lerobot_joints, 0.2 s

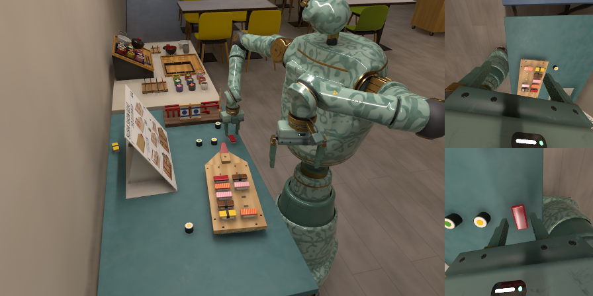R joints 19 87 -69 127 62 -60 -8, 212 -393 814, 0 -1 -100, -98 19 0, 46. L joints 124 58 -106 105 147 -117 145, 439 305 1171, -1 0 -100, 86 -50 0, 110. Torso joints 379. Base. Camera 966 828 1713, -41 -71 -57, -87 49 1
{"right_j1.pos": 18.8, "right_j2.pos": 86.9, "right_j3.pos": -69.1, "right_j4.pos": 126.7, "right_j5.pos": 62.4, "right_j6.pos": -60.3, "right_j7.pos": -7.6, "right_grip.pos": 42, "left_j1.pos": 124.4, "left_j2.pos": 58.0, "left_j3.pos": -105.6, "left_j4.pos": 105.4, "left_j5.pos": 146.7, "left_j6.pos": -117.2, "left_j7.pos": 145.3, "left_grip.pos": 100, "t1.pos": 378.8, "forward.pos": 0.0, "left.pos": 0.0, "turn_left.pos": 0.0}

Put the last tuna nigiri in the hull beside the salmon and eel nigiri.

{"right_j1.pos": 18.3, "right_j2.pos": 85.0, "right_j3.pos": -69.5, "right_j4.pos": 125.2, "right_j5.pos": 61.2, "right_j6.pos": -60.4, "right_j7.pos": -6.6, "right_grip.pos": 42, "left_j1.pos": 124.4, "left_j2.pos": 58.0, "left_j3.pos": -105.6, "left_j4.pos": 105.4, "left_j5.pos": 146.7, "left_j6.pos": -117.2, "left_j7.pos": 145.3, "left_grip.pos": 100, "t1.pos": 378.8, "forward.pos": 0.1, "left.pos": 0.1, "turn_left.pos": 0.0}
